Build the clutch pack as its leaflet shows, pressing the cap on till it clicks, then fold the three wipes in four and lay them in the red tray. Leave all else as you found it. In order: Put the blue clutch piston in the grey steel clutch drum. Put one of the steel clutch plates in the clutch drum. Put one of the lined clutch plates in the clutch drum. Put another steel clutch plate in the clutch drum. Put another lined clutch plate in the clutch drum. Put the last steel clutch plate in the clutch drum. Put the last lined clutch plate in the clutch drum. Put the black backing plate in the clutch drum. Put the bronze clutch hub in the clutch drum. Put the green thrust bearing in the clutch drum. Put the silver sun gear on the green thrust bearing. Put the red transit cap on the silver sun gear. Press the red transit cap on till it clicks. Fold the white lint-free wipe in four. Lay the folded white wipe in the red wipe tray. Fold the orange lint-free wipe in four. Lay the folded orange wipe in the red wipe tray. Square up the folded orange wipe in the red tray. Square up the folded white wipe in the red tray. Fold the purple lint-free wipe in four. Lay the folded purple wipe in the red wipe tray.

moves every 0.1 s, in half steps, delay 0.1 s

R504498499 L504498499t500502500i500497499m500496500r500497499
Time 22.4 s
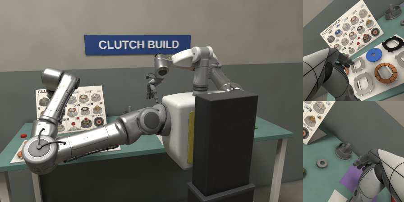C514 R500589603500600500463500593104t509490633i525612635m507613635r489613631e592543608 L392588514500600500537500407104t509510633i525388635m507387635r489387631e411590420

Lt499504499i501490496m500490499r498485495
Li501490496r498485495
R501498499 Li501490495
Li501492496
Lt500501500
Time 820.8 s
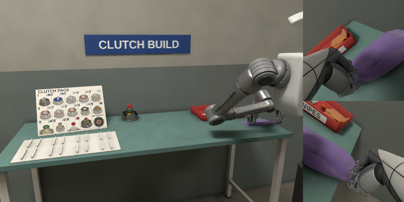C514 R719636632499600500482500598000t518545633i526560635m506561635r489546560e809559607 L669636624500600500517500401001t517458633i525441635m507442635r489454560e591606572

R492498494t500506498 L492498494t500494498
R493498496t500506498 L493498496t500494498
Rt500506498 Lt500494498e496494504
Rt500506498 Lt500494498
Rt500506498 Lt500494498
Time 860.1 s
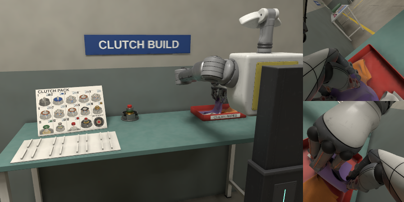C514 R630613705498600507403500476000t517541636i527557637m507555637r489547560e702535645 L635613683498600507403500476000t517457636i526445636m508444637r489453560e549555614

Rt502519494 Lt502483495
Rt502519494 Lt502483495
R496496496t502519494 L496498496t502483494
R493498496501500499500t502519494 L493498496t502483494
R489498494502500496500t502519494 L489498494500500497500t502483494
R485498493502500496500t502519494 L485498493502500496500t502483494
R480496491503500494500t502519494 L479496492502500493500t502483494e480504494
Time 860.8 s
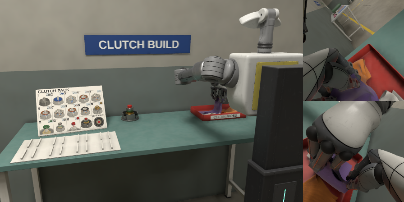C514 R628614705499600507403501476000t517541636i527557637m507555637r489547560e700534646 L634613683499600507403501476000t517457636i526444636m508444637r489453560e548556613

R476498490503500492500t502519494 L476496492502500493500t502483495
R471500489503500492500t502519494 L472498491503500492500t502483495
R468502489503500492500t502519494 L471502489503500492500t502483495
R471506489503500492500t502519494 L469504491502500490500t502483494
R471510489504500490500t502519494 L472506491502500490500t502483494
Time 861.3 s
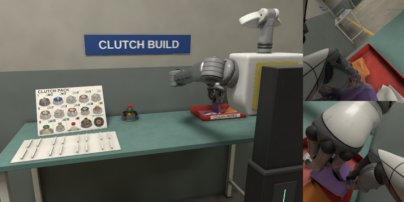C514 R621614704507599509403509476000t517541636i527557637m507555637r489547560e693532646 L628614681506599509403509476000t517457636i526444636m508444637r489453560e538559609

R473510489504500490500t502519494 L472508491502500490500t502483494
R473512489502500490500t502519494 L475512491502500490500t502483494
R475514491503500492500t502519494 L475512491503500492500t502483494
R475516491503500492500t502519494 L476514492502500493500t502483495
R478518491503498492500t502519494 L476514492502500493500t502483495
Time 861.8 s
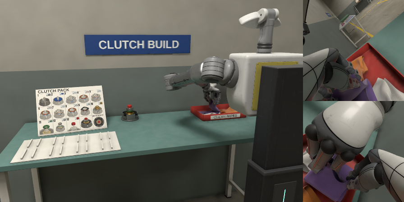C514 R615618702515598512404518476000t517541636i527557637m507555637r489547560e684532647 L621617680515598511404517476000t517457636i526445636m508445637r489453560e531564604

R479518492503500492500t502519494 L478516491502500490500t502483495
R480518491503500492500t502519494 L479516492503500492500t502483494
R480518491503500492500t502519494 L479518492503500492500t502483494
R482520493503500492500t502519494 L479518492503500492500t502483494
R482522493504500493500t502519494 L482520493502500493500t502483494
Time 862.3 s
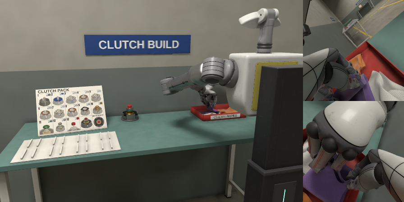C514 R609624701523596514406525476000t517541636i527557637m507555637r489547560e675535646 L615622679523596513406525477000t517457636i526445636m508445637r489453560e526570599

R485522493504500493500t502519494 L485520493502500493500t502483495
R487522493504500493500t502519494 L485520493502500493500t502483495e497518489
R489522494503500494500t502519494 L486520494502500493500t502483495e499516490
R490520493502500496500t502519494 L489518494502500493500t502483494
R493518493502500496500t502519494 L492514494t502483494
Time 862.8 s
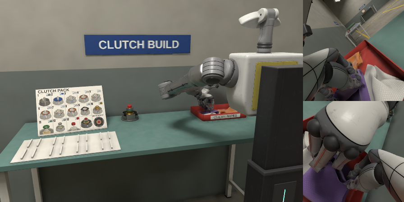C514 R605630700529595516408532477000t517541636i527557637m507555637r489547560e668539645 L611627678529595514408532477000t517457636i526444636m508444637r489453560e524575595

R496512496502500496500t502519494 L493512496500500497500t502483494
R496506496t502519494 L496506496t502483494
R499502496t502519494 L499502496501500499500t502483495
Rt502519494 L500500497t502483495
Rt502519494 Lt502483495
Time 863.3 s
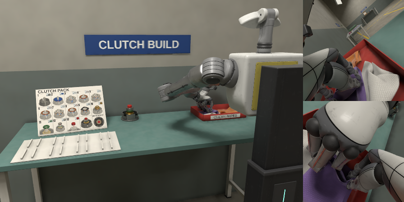C514 R604633699531594516409534477000t517541636i527557637m507555637r489547560e665541644 L610630677532594515409534477000t517457636i526445636m508445637r489453560e523577594

R503500497t502519494 L501498499t502483494
Rt502519494 Lt502483494
Rt502519494 Lt502483494
Rt502519494 Lt502483494
Rt502519494 L503498497t502483495
Rt502519494 L504498499t502483495
Rt502519494 Lt502483495
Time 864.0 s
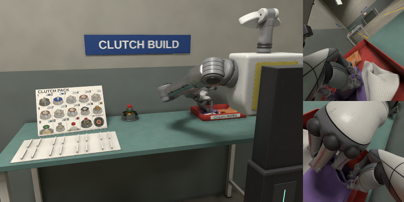C514 R604633700531594516409534477000t517541636i527557637m507555637r489547560e665542644 L610630677532594515409534477000t517457636i526445636m508444637r489453560e524577594

Rt502519494 Lt502483494
Rt502519494 Lt502483494
Rt502519494 Lt502483494
R502500496t502514496i498494498m500495497r500499501 L500498497500500503500t501487496i498505499m499505497r500501501
R499500496500500506500t499499498i500507500m500509499r500498505 L497498497498500507500t499503499i500491501m499491499r500502505
R497500494498500510500t497483498i500519500m500519498r500498507 L496498496498500510500t497518499i501479501m499477500r500503508
R499500496497500511500t497479498i499523499m499523499r500497508 L497498497498500510500t496523499i500478500m499480499r500500507
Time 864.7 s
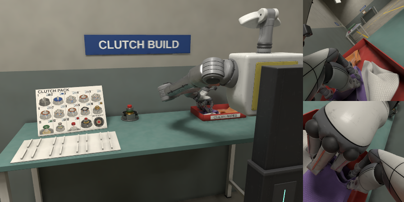C514 R603633699528595516408531477008t517539635i526563637m507563636r489545565e667542644 L609630677528595514408531477009t517461635i526436637m507435636r489455565e524576595

R499498496497500511500t497480499i499519499m500519500r500499507 L497496497498500510500t497520499i499482499m500483499r500501506
R497496494497500508500t499491499m500510500r500499504 L496496496498500510500m500492499r500501504
R496496496497500508500m500503500 L496498496498500510500
R496496496498500510500 L496496496496500510500t500501500
R499498496498500510500 L496496496496500510500
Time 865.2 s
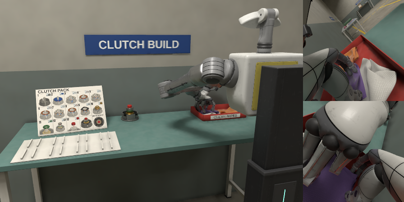C514 R602633699520597513406523476046t514520634i526582636m507582635r489543571e669544644 L608630677520597513405523477046t514480634i525419636m507418635r489457571e523573596

R497498494497500511500 L496496496498500510500
R497498494496500510500 L497496497498500510500
R496496496497500508500 L496496496498500510500
R497496494498500510500 L496496496498500510500
R497496494497500511500 L496496496498500510500
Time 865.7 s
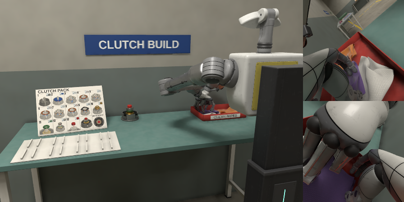C514 R600633699511599511404514476046t514520634i526582636m507582635r489543571e672547645 L606630676511599510404514476046t513481634i525419636m507418635r489457571e524569598

R497494494497500511500 L497494497498500510500
R497496497497500508500 L496496496497500511500
R497496497498500507500
R497498494
R500496494 L500494497
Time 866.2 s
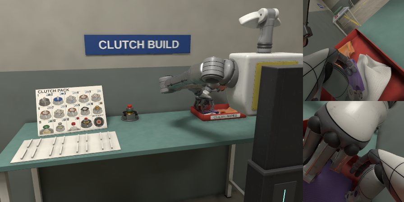C514 R599633698503600508403505476046t514520634i526582636m507582635r489543571e675549645 L605629676504600508403506476046t513481634i525419636m507418635r489457571e524566600

R500492494 L500490497499500501500
R502482496 L500486497500500503500
R503476494500500503500 L502478496500500503500
R504466493498500504500e504480504 L502470496500500503500
R504458493498500504500e507476504 L503462497498500504500e503472511
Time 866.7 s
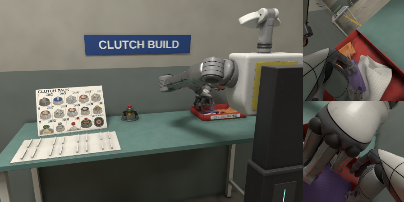C514 R599628698502600508403504476046t514520634i526582636m507582635r489543571e677545645 L605625676502600508403504476046t513481634i525419636m507418635r489457571e524563601

R503450492498500504500 L502454496498500504500e501466513
R507448490498500504500 L502450490498500504500
R510446488 L505450485
R513446485499500501500 L506452480500500503500
R513444485 L506452478
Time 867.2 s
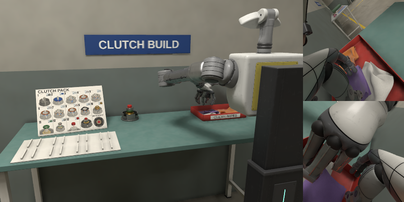C514 R600615696499600508403501476046t514520634i526582636m507582635r489543571e685534647 L605613673499600507403500476046t513480634i525419636m507418635r489457571e522555602

R513446482 L506452475
R513450482 L506456475
R513454485 L506460478
R512460486 L508466479
R509466489 L505472482
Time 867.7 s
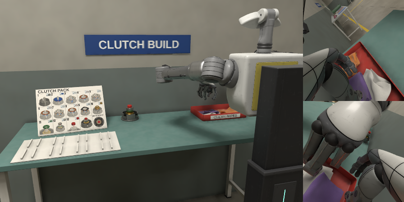C514 R603603692499600507403500476046t514520634i526582636m507582635r489543571e690525646 L607603668498600507403500476046t513481634i525419636m507418635r489457571e519550601

R507476490 L502480487
R504484493 L503486492
L502492496
L500496497
R500498497 L500498497
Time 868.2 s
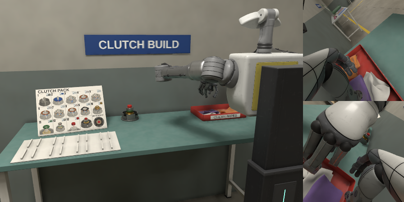C514 R605599691499600507403500476046t514520634i526582636m507582635r489543571e693521646 L607599666498600507403500476046t513481634i525419636m507418635r489457571e518548600

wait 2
R502498496t499496501i500503500m500504500 L499498496t500503500i500497500m500497500
R506496494500502500500t499493500i500507500m500507500 L496496493500498500500t499506500i500493500m500493500
R513494490499504501500t498491500i500510500m500510500 L492494488499496499500t499509500i500490500m500491500
R519492485499506501500t498490500i500511500m500511500 L488490481497494500500t498511500i500489500m500490500
R526488481497508500500t498489500i500511500m500511500 L481486477497490500500t498511500i500489500m500489500
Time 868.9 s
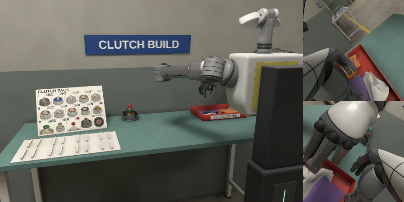C514 R606598690498600507403500477059t513514634i526588636m507588635r489543571e694520645 L606599665499600507403500474058t513486634i525412636m507412635r489457571e516548600

R534486478497510500500t498489500i500511500m500511500 L474484473496488498500t498511499i500489499m500489500e472488480
R539484474496510498500t498489500i500511500m500511500 L471482467496486498500t498511499i500489499m500489500
R543482473496512498500t498489500i500510500m500511500 L468482464496484498500t498511500i500491500m500489500
R545482471496514498500t499490499i500509499m500510500 L466484461496482498500t498511499i500494501m500489500
R545484468494514500500 L466484458496482498500t499506499i500497501
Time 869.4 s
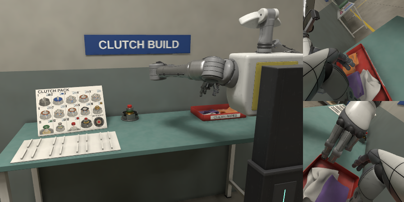C514 R616595684499600504401500488098t509494634i526609636m507608636r489543571e708512642 L598594657499600503408500462098t509506634i525393635m507392635r489457571e506544591

R543486464494514500500 L468486455496482498500i500496499
R543490464497514500500 L468490455497480500500
R540490461497514500500 L471494455497480500500
R539490460497516500500 L473494454499480499500
R538494456499516499500 L471496453500480500500
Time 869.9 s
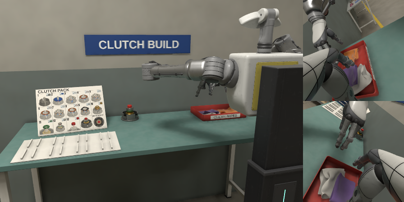C514 R627592675499600501400499501104t509490633i526612635m507612636r489543571e721504636 L590592646500600500416500446104t509510633i525391636m507387635r489457571e496544580

R535494456499516499500 L470498451500480500500
R534496454499516499500 L473500451499480501500
R534498454499516499500 L473500451499478501500
R534498454500516500500 L476500454500480500500
R532498453500518500500 L477500458499482499500
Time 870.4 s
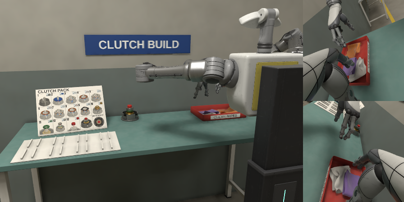C514 R637591663500600501401500517104t509490633i526612635m507613636r489543571e729496628 L582591633500600501429500430104t509510633i525391636m507387635r489457571e488545568

R534498451500518500500 L480498464499484501500
R532498453499516499500 L484498469499488501500
R532498455499516499500 L492500477500492500500e498532483
R529500458499514499500 L496500487500494500500e510584490
R525500465500512500500 L493502493e516590493
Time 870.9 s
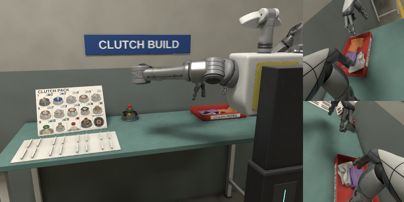C514 R645591651500600500405500532104t509490633i526612635m507613636r489543571e733486621 L578591626500600501437501422104t509510633i525391636m507387635r489457571e486552561

R520500472499510499500 Le509546497
R515498478499508499500 L500498497
R510498485
R506498492500502500500
hold
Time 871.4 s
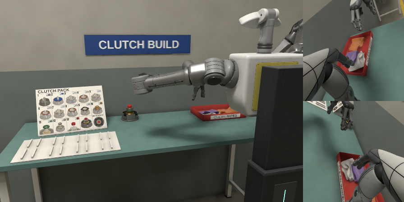C514 R649591646500600500408500539104t509490633i526612635m507613636r489543571e733482618 L577591625500600500438500421104t509510633i525391636m507387635r489457571e487558560

hold
hold
hold
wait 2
R501500499
hold
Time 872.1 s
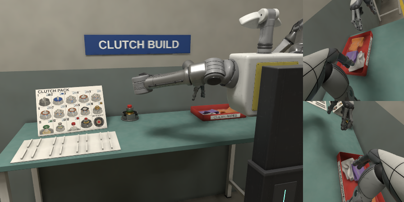C514 R649591646500600500408500539104t509490633i526612635m507613636r489543571e733482618 L577591625500600500438500422104t509510633i525391636m507387635r489457571e487558560

hold
hold
hold
hold
hold
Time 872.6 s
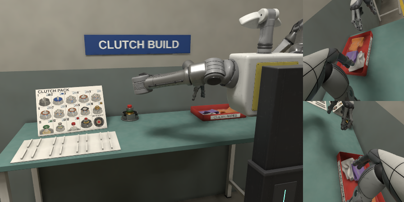C514 R649592646500600500408500539104t509490633i526612635m507613636r489543571e733483618 L577591625500600500438500422104t509510633i525391636m507387635r489457571e487558560

hold
hold
hold
hold
hold
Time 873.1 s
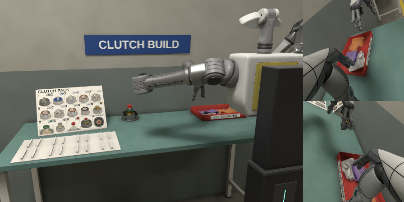C514 R649592646500600500408500539104t509490633i526612635m507613636r489543571e733483618 L577591625500600500438500422104t509510633i525391636m507387635r489457571e487558560

done
